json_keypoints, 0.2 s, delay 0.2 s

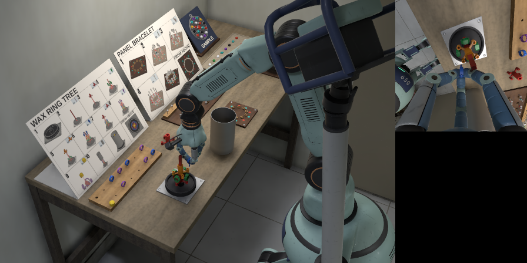R 380 6 119, 0 -3 -100, 59 -81 3, 2, tips 0 -9 147, 8 4 147, -9 5 146. Base. Camera -63 1022 1186, 29 -70 -65, -92 -39 1
{"arm": {"points": [380.2, 10.2, 238.8, 373.8, 15.3, 118.5, 386.8, -2.5, 119.1], "thumb": [0.0, -8.6, 146.6], "index": [7.7, 4.0, 146.8], "middle": [-8.6, 4.8, 146.2]}, "base": [0.0, 0.0, 0.000]}

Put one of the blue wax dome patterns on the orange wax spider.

{"arm": {"points": [386.2, 13.6, 232.9, 380.1, 18.9, 112.8, 391.8, 2.6, 113.2], "thumb": [0.0, -8.1, 146.1], "index": [6.3, 3.1, 146.1], "middle": [-6.8, 4.6, 145.6]}}
